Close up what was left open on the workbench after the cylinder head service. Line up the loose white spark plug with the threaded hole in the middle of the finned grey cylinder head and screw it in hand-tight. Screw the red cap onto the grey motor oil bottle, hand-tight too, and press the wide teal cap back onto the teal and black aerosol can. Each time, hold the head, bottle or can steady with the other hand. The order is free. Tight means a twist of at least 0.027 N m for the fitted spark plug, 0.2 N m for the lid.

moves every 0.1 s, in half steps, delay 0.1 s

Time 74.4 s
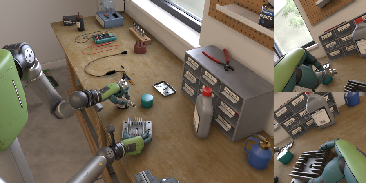C537 R495716453504541591600500496079t516502625i524596626m507596625r489542556l478542551e425684339 L485688477558577527444562445000t516464624i517445626m507455563r490457556l478458551e400722501

L508490489524526513500
L508492489522526513500
L508496489522526513500
L509498491522528513500
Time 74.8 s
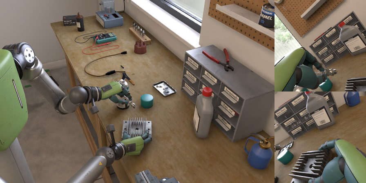C537 R495716453504541591600500496079t516502625i524596626m507596625r489542556l478542551e425684339 L487686475556578529431563465000t516464624i517445626m507455563r490457556l478458551e404719506

L506498489522528515500
L506500489524526515500e523480535
L508502489524526513500
L509506491522526513500
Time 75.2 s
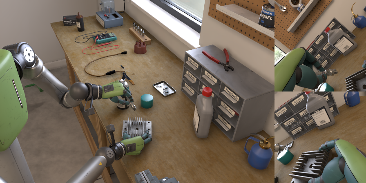C537 R495716453504541591600500496079t516502625i524596626m507596625r489542556l478542551e425684339 L488686473554578532419559492000t516464624i517445626m507455563r490457556l478458551e408715514

L509506491522526513500
L509508491522526513500
L508510489522526515500t503487496
L508512489522528515500
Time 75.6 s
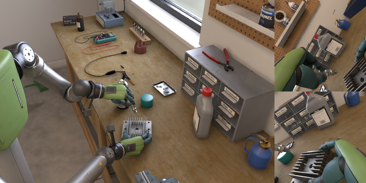C537 R495716453504541591600500496079t516502625i524596626m507596625r489542556l478542551e425684339 L490687471552578534415550518000t516464624i517445626m507455563r490457556l478458551e412711520

L508512489522528513500
L506514489522526513500
L508514489522526515500
L509514491522526515500
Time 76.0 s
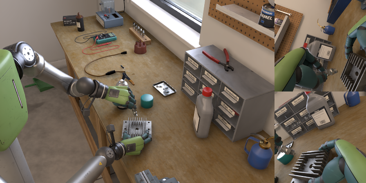C537 R495716453504541591600500496079t516502625i524596626m507596625r489542556l478542551e425684339 L492690468551577537417535543000t517464624i517445626m507455563r490457556l478458551e416707525

L509512491522526513500
Rt498509500i500495501r500501500 L506514489522526513500
L508516489524528513500
L509520491522526513500
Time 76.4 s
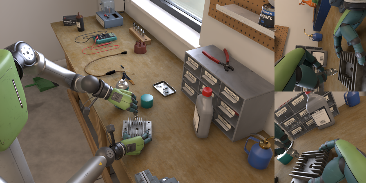C537 R495716453504541591600500496079t515502625i524596626m507596625r490543556l478542551e425684339 L494694466551576541426514566000t517464624i517445626m507455563r490457556l478458551e420701529

Rt499510500i500494500m499494500 L507526491518522512500
L505532493513516508500
L501540496507508505500
L500536498
